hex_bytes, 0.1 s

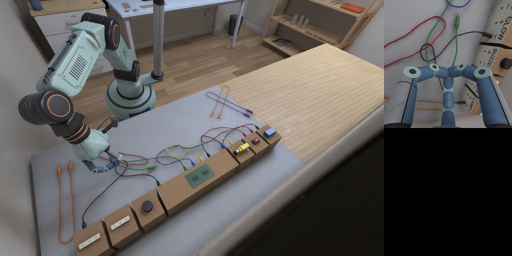R -222 530 265, 34 94 -6, 31 -18 -93, 0, tips 0 -6 135, 6 3 136, -6 4 135. Base. Camera 636, 5 78 63, 100 -6 0

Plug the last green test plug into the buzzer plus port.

78B83373578C7BE972FFF8008008008008008008057F17F0800800800
